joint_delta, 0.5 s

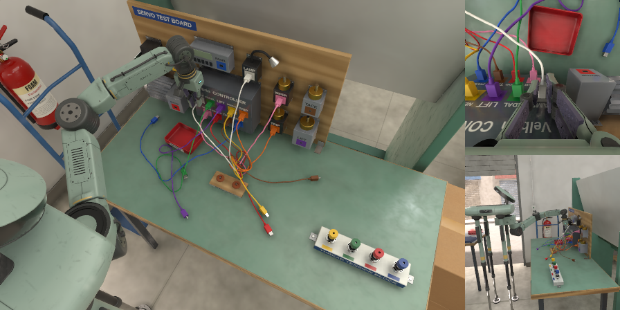R joints -49 109 85 80 -105 -93 -34, 815 68 150, 9 0 -100, -2 100 0, 13. Torso joints 597. Base. Camera 160 -480 1008, 48 30 -83, 45 -89 -6

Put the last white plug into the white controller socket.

R499500500502500498498519 B500500500
